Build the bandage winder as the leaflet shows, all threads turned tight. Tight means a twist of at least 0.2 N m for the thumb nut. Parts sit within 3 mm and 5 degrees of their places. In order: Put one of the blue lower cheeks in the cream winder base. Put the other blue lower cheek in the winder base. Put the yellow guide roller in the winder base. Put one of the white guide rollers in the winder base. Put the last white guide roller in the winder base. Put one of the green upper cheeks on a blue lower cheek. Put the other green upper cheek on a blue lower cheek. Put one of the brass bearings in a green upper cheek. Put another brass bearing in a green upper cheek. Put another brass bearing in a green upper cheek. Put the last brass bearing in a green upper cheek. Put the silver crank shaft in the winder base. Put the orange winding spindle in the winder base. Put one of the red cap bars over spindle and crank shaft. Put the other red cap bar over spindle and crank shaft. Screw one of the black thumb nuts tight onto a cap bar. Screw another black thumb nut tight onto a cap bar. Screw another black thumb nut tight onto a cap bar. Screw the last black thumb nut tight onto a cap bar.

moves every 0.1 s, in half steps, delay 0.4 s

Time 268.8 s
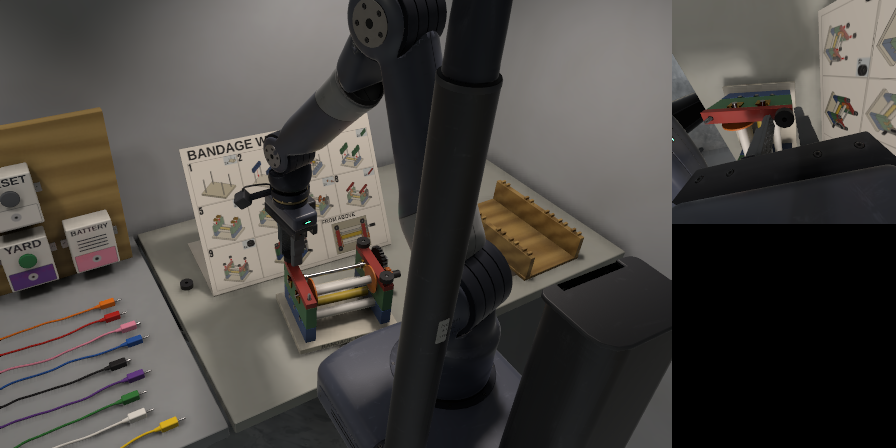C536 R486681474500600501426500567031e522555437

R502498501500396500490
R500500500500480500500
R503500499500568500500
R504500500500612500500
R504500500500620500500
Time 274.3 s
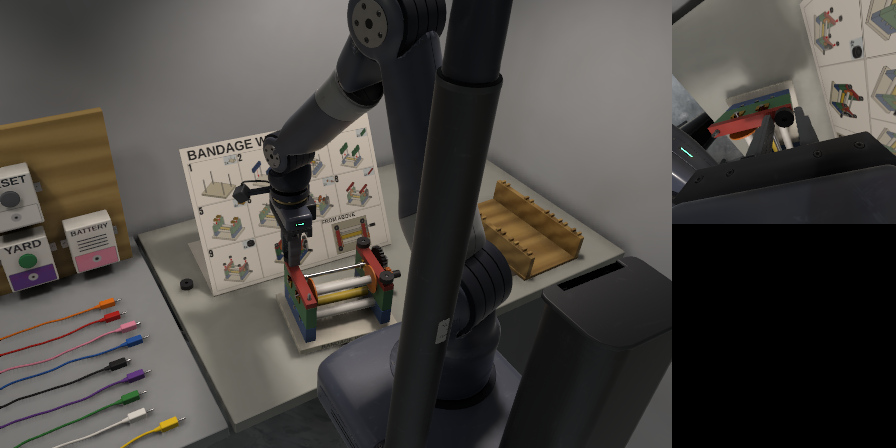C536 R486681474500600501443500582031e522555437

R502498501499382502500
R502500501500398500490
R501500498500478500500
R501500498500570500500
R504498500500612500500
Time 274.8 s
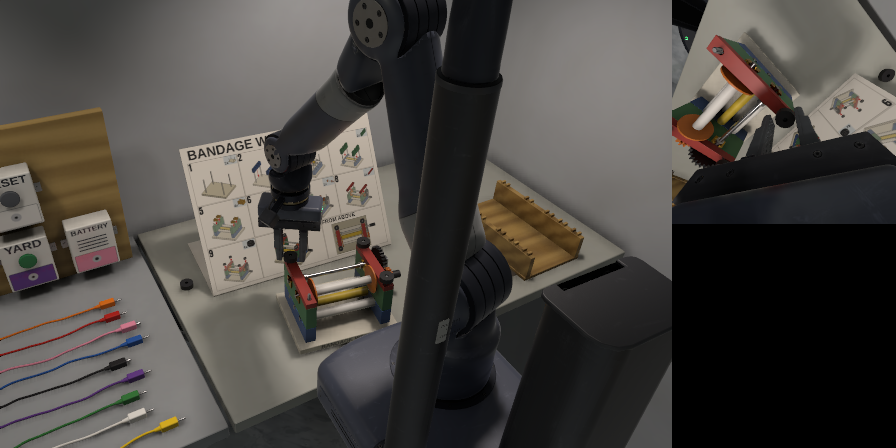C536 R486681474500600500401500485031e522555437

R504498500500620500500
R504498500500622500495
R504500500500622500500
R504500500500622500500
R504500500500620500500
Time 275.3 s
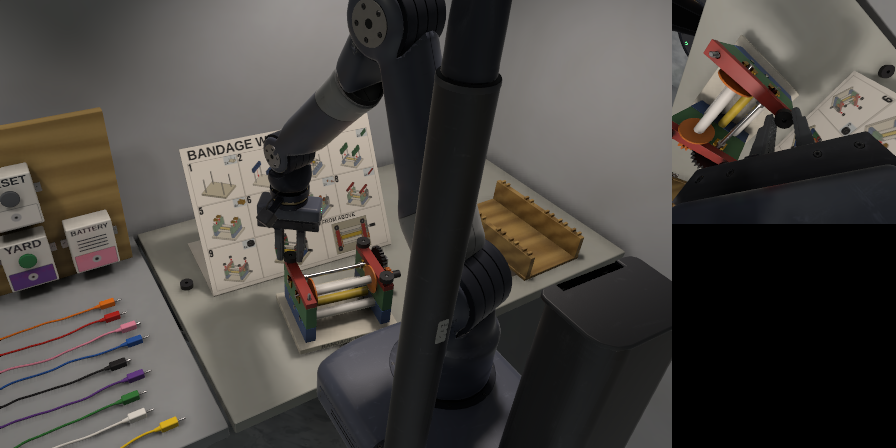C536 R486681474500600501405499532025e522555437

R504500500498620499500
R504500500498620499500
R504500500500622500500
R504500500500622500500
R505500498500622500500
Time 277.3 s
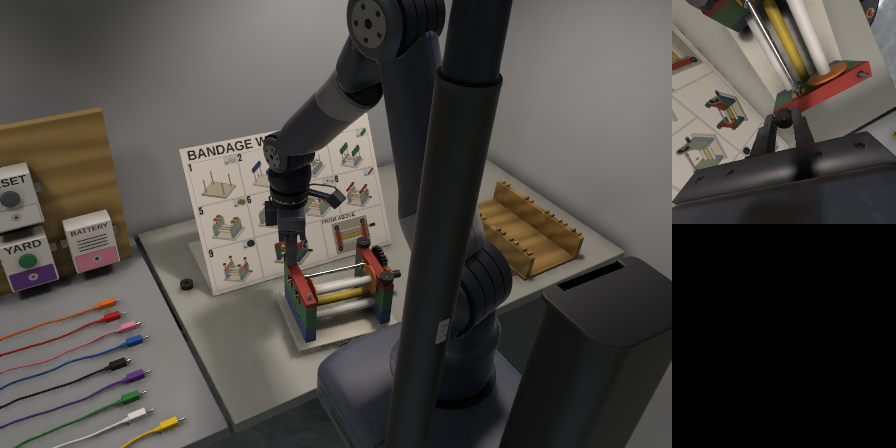C536 R486681474500600500491500400024e522556437

hold
hold
R503498499500450500510
R503496499500400500507
R503496499500382500500
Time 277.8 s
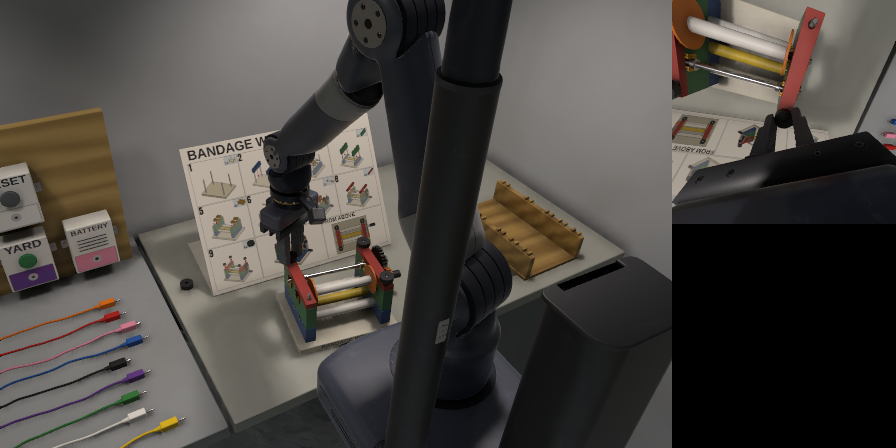C536 R486681474500600500441500419024e522556437

R502498501500382500500
R502500501500382500500
R502500501499382502500
R502498501499380502500
R502498501500382500500
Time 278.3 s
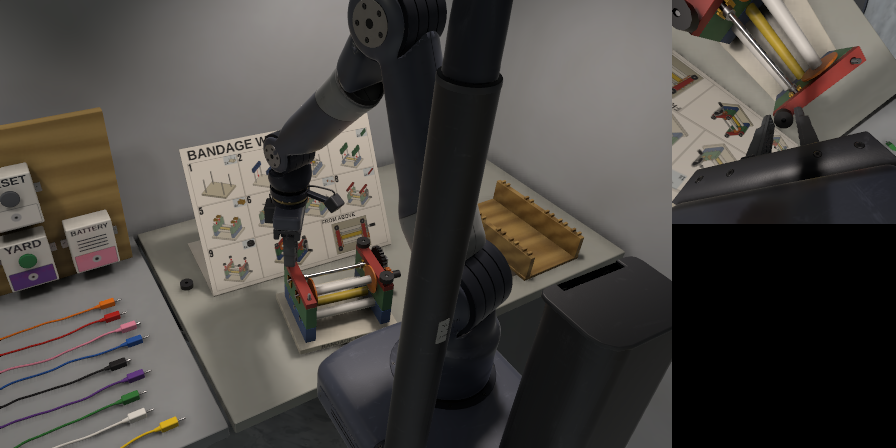C536 R486681474500600501507501400031e522555437

R501500498500382500500
R501500498500382500500
R502498501500382500500
R502498501500382500500
R503500499500382500500
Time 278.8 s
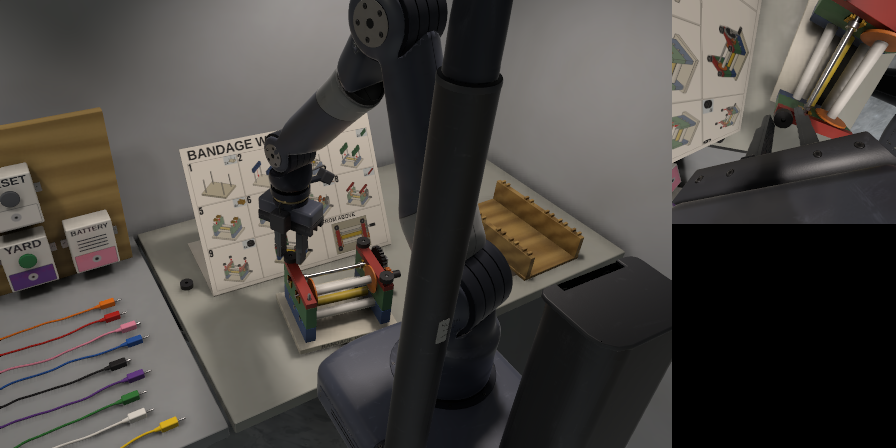C536 R486681474500600501596500473031e522555437

R503500499500382500500
R502500501500380500500
R502498501500380500500
R501498498500380500500
R501498498500382500500
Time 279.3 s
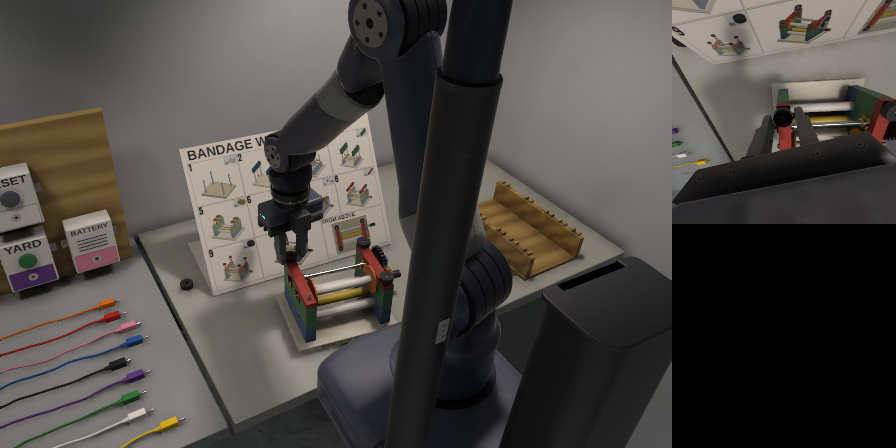C536 R486681474500600501567500574031e522555437

R502500501500382500500
R502500501500382500500
R502500501500382500500
R503498499500382500500
R503498499500382500500
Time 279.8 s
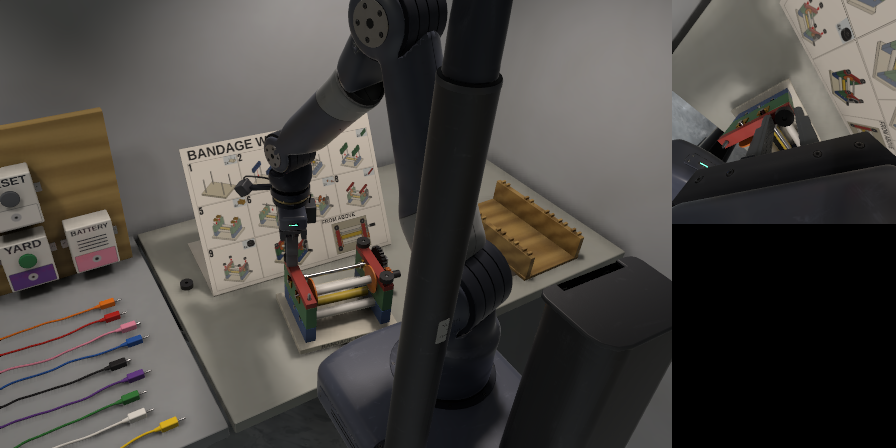C536 R486681474500600501462499593031e522555437

R501500498500380500500
R500500500500382500500
R502500501500396500490
R502498501500478500500
R503498499500568500500
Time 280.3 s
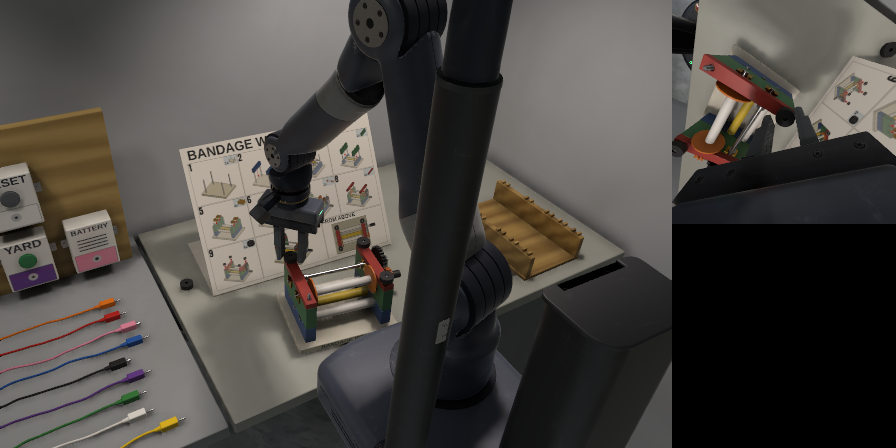C536 R486681474500600500400500507031e522555437

R504498502500612500500
R504498502500620500500
R504498502502620501496
R504498502502622501500
R504500500500622500500
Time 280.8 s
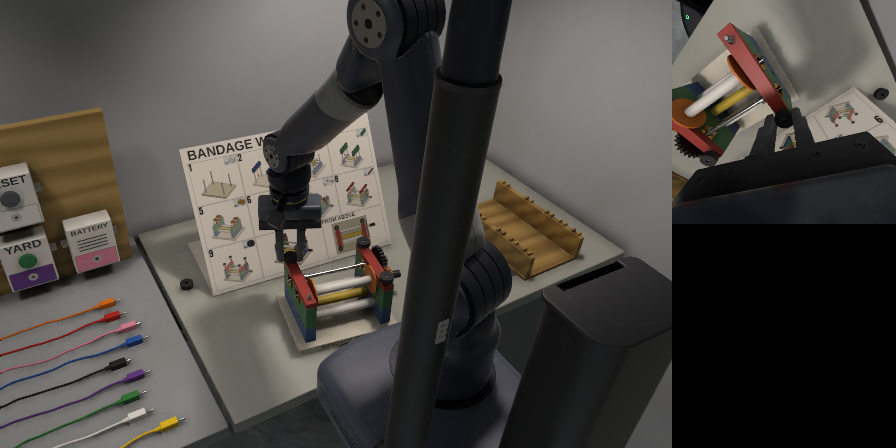C536 R486681473500600500401500511024e522556437

R506500500500620500500
R506500500500622500500
R506500500500620500500
R506500500500622500500
R507500499500620500500
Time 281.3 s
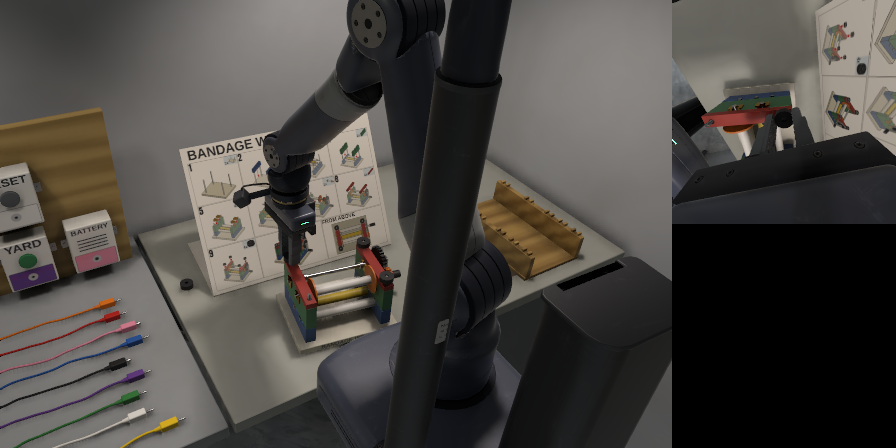C536 R486681474500600500467499594024e522555437

R505500498500622500500
R505500498498622499500
R505500498498622499500
R505500498498622499500
R505500498498620499500
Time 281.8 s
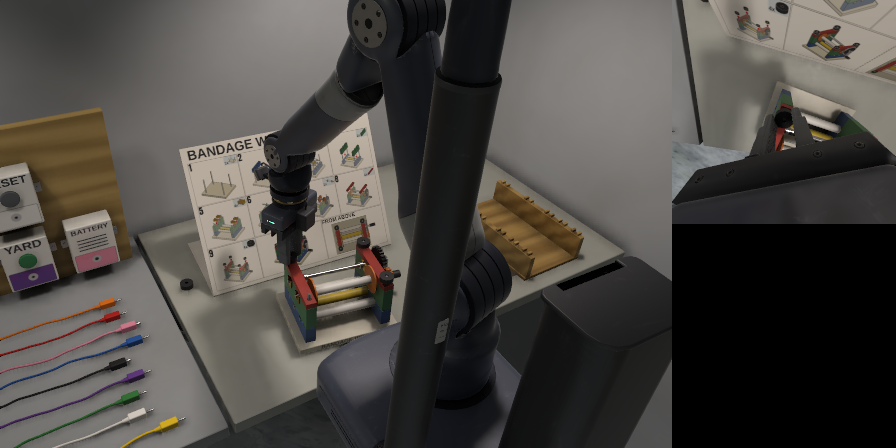C536 R486681474499600501569500572024e522555437

R505500498500620500500
R503500497500622500500
R503500497500622500500
R503500497500618500500
R503500497500620500500
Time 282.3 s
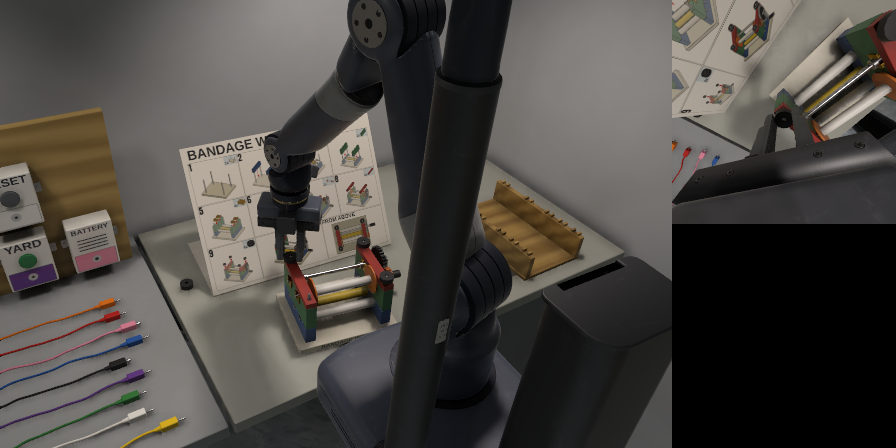C536 R486681474500600501595501469024e522555437

R503500499500620500500
R503500499500618500500
R503500499500620500500
R503500499500612500500
R503500499500570500500
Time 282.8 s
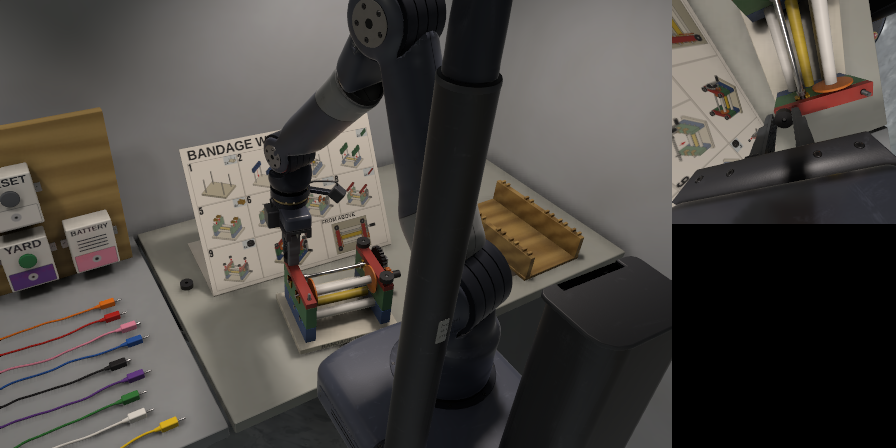C536 R486681474500600501513501401024e522555437

R502500501500524500500
hold
hold
R502498501500450500510
R502498501500400500507
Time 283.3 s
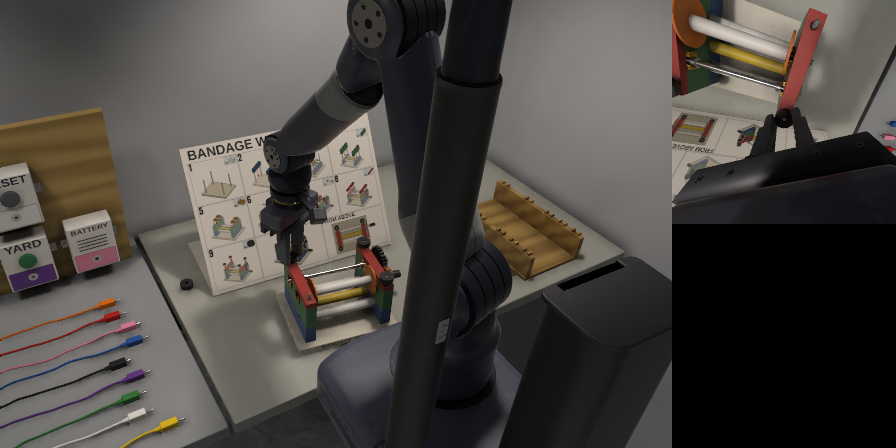C536 R486681474500600501441501419024e522556437

R503498499500384500500
R503498499500382500500
R502498501500380500500
R502500501500380500500
R502500501498382499500
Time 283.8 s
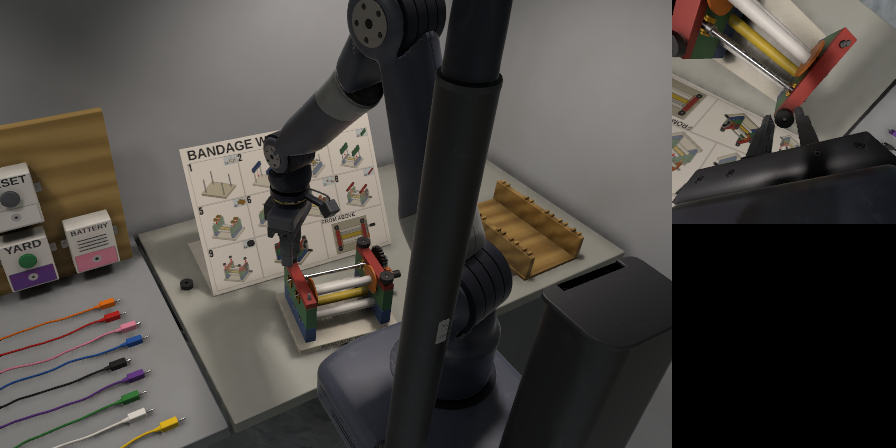C536 R486681474500600501495501400031e522555437

R503500499498382499500
R501498498499382502500
R501498498499380502500
R502500501500380500500
R502500501500380500500
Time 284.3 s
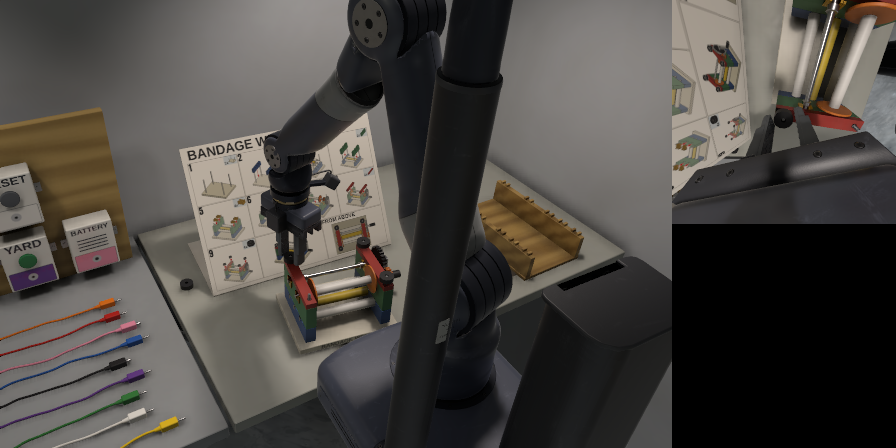C536 R486681474500600501587500451031e522556437

R500498500500382500500
R503498499500382500500
R503500499500380500500
R502500501500382500500
R500500500500382500500
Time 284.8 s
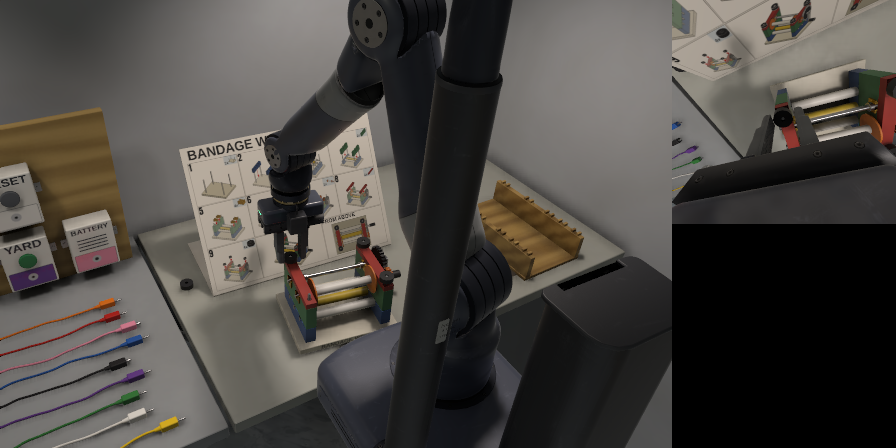C536 R486681474500600500582500557031e522555437

R501498498500382500500
R503498499500380500500
R502498501500382500500
R502500501500382500500
R503500499500396500485
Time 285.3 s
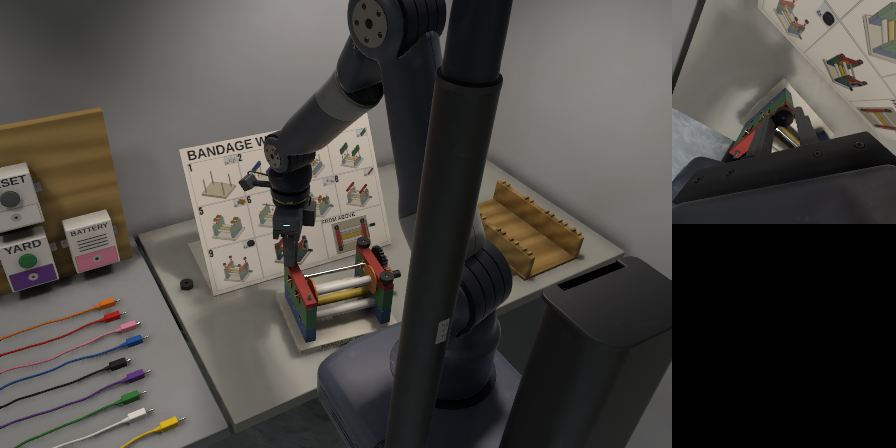C536 R486681474500600500485500599031e522555437

R503500499500476500500
R500498500500562500500
R503498497500602500500
R503498499500610500500
R503498499500610500500
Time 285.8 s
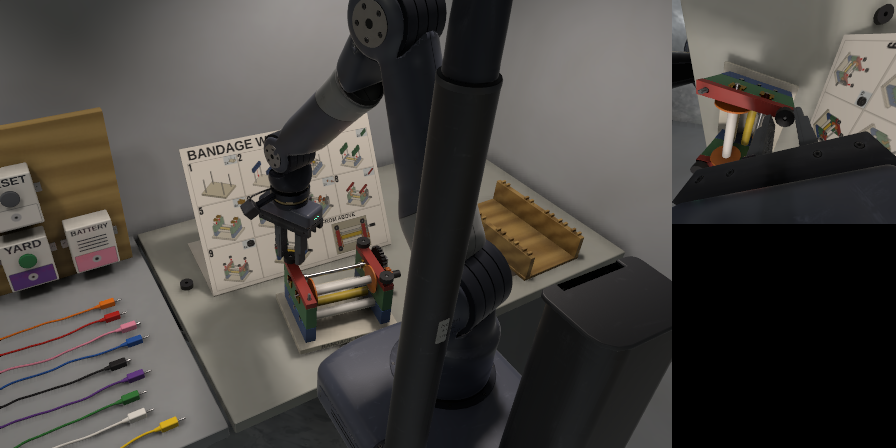C536 R486681474500600501417500556025e522555437

R503498499500610500490
R503498499500610500500
R503498499500610500500
R503498499500612500500
R503498499500612500500
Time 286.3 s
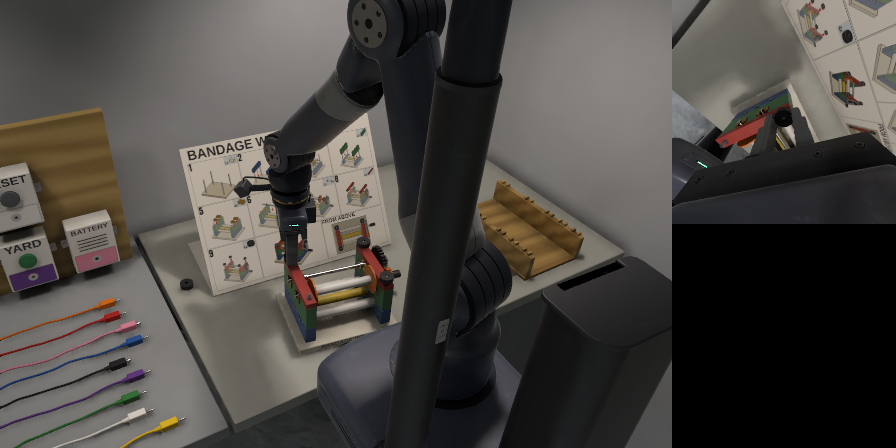C536 R486681474500600500492500600024e522556437

R503498499500610500500
R503498499500610500500
R504498500500608500500
R504498500500608500500
R504498500500610500500
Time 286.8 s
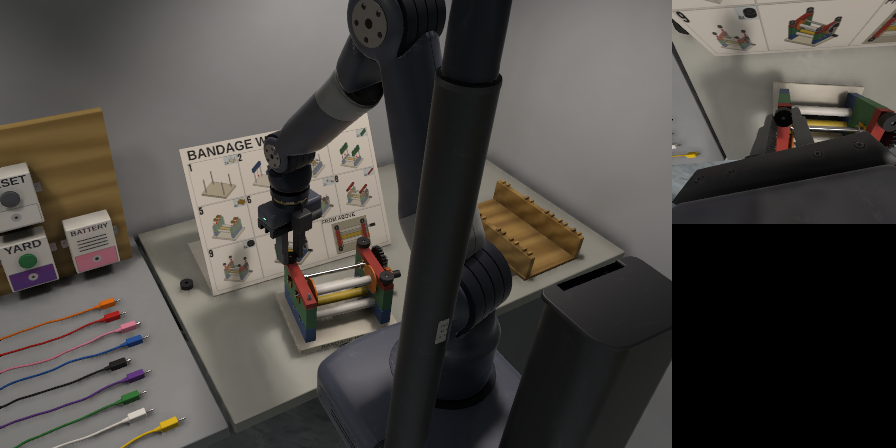C536 R486681474500600500587500549024e522555437

R504498500500612500500
R504498500500610500500
R504498500500610500500
R504498500500612500500
R504498500501604498500
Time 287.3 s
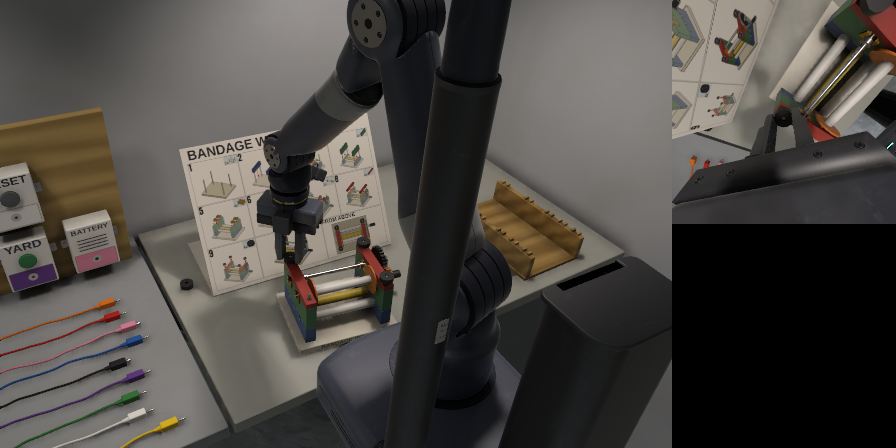C536 R486681474500600500587500451024e522555437

R504498500501568498500
R504498500500528500490
R503498499
hold
R503498499
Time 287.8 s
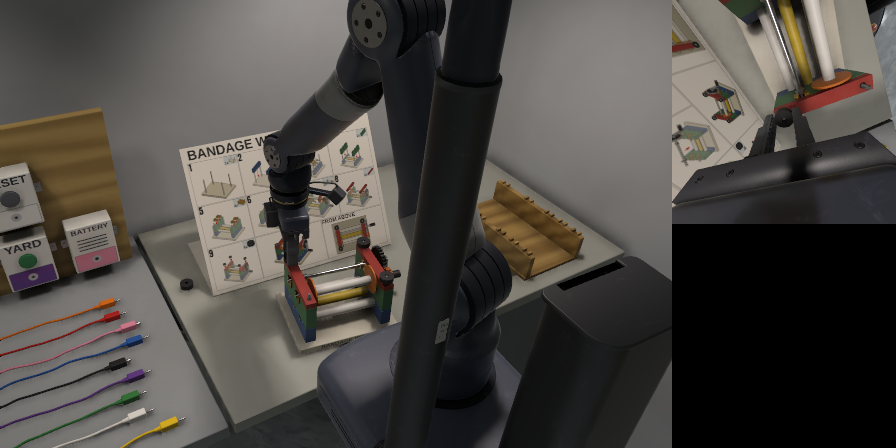C536 R486681474500600501519501402026e522556437

hold
hold
R503498499500536500500
R503498499500566500500
R503498499500552500500
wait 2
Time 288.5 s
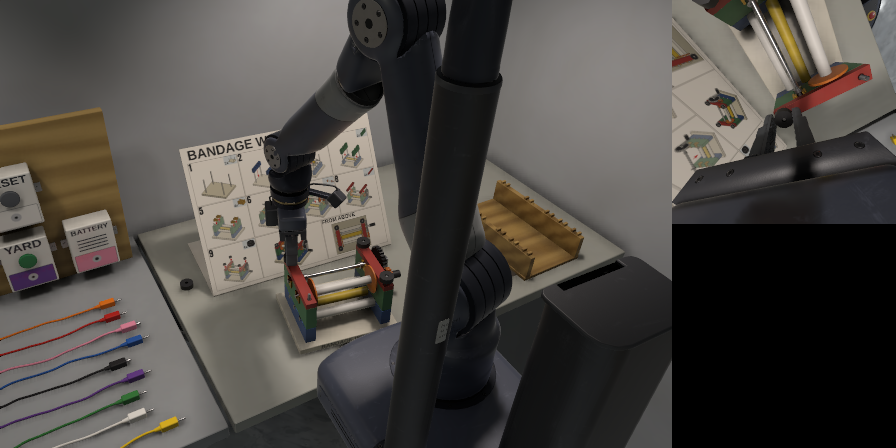C536 R486681474500600501507501400026e522555437

hold
R502498501500536500500
R502498501500564500500
R500498500500548500500
hold
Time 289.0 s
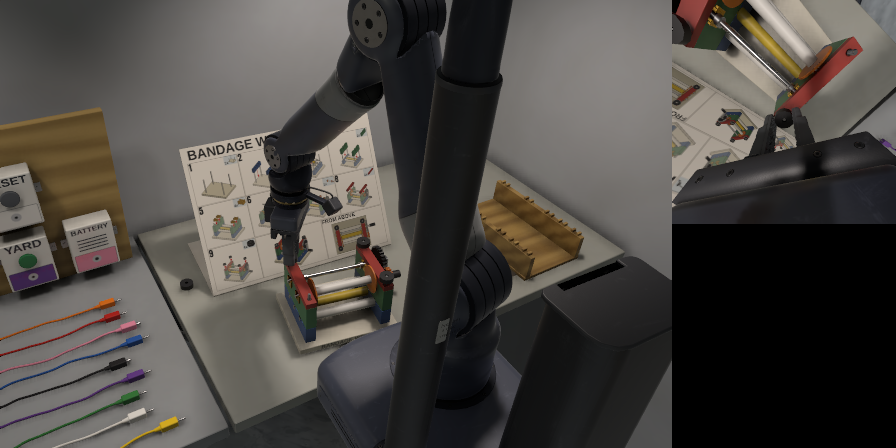C536 R486681474500600501484501401025e522555437

hold
hold
R502498501501504503510
R502498501501504503507
R503500499500502500500
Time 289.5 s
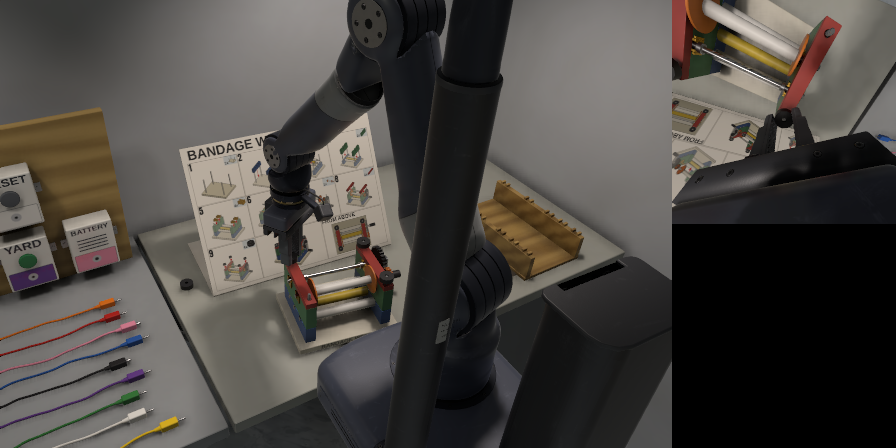C536 R486681474501600500456501410024e522556437

hold
hold
hold
R500482500500498500500
R498466499500492500500
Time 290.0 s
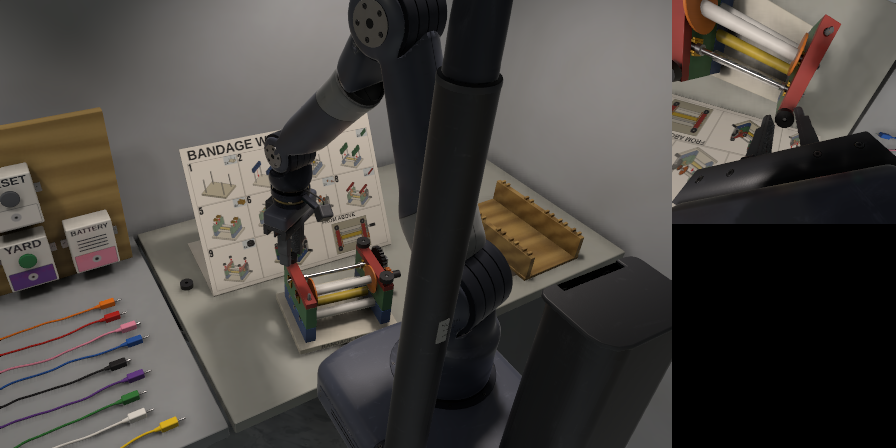C536 R486681474500600501454501411031e522555437

R490472493500468500500
R479486489500446500514
R471496488500432500500
R469502487500424500500
R468504484500422500500
R469504485500422500500
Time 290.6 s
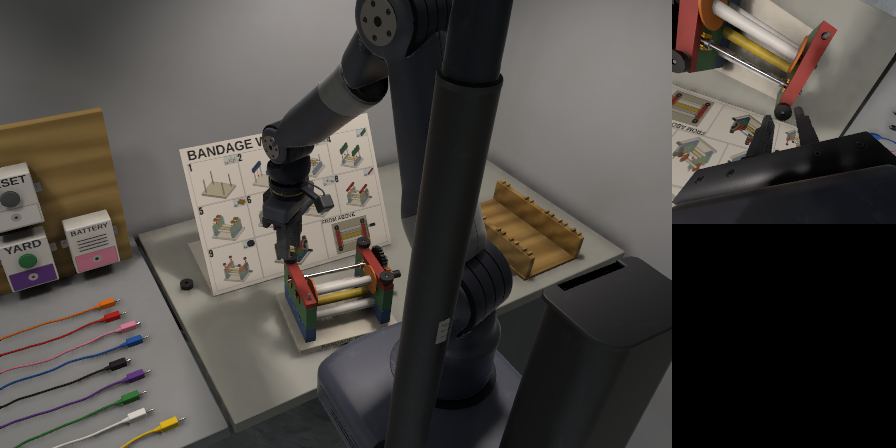C536 R485676473500600501469501405033e524554434

R469506485500422500500
R469506487497422501500
R469506487497422501500
R469506487500422500500
R469506487500422500500
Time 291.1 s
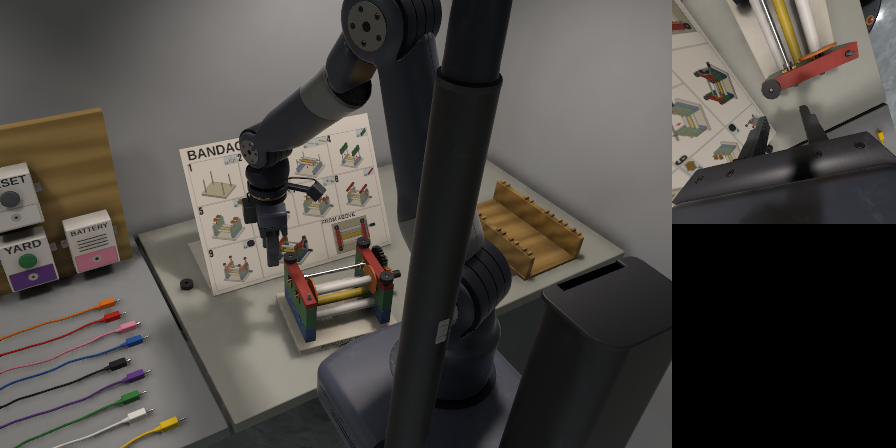C536 R476677469500600501540501408045e518556434

R468506489499422502500
R467508490499422502500
R467510490500422500500
R468508493500422500500
R468510493500422500500
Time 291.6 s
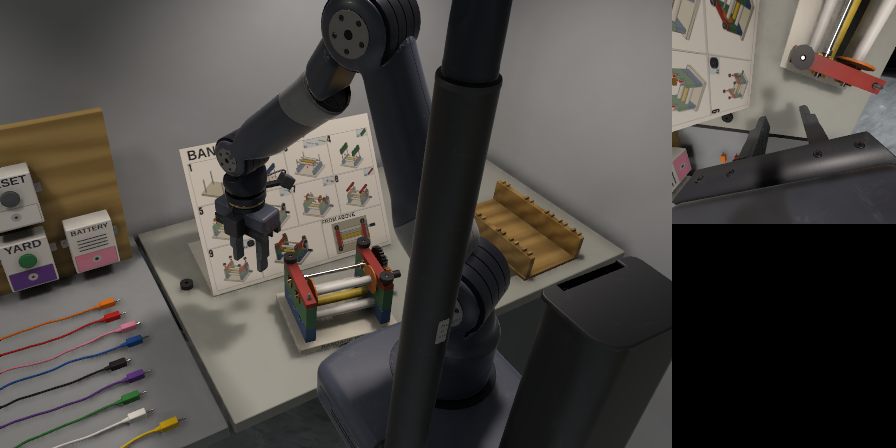C536 R466679465500600501591500459045e513558434

R469510496499422502500
R468512498499422502500
R467514501500422500500
R466516503500422500500
R468516508500422500500
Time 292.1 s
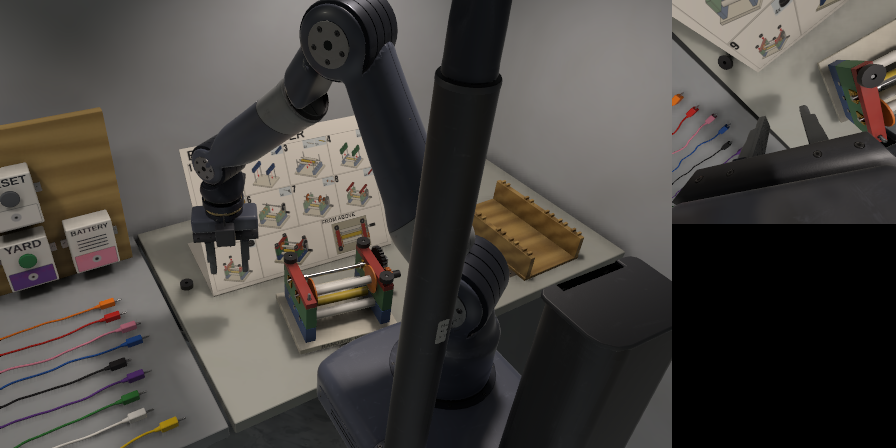C536 R458681463500600501597500523045e507561434

R467518512500422500500
R466522518500422500500
R464526524499422502500
R463530530499422502500
R465532537500422500500
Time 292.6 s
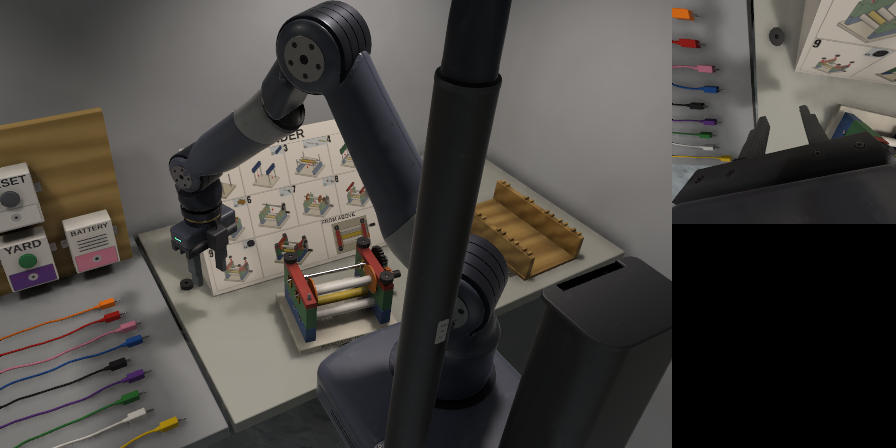C536 R448685464500600501556499583045e500566436

R466536551500428500500
R466538559501438503500
R475534554501458503500
R487524540500478500500
R495510522500490500500
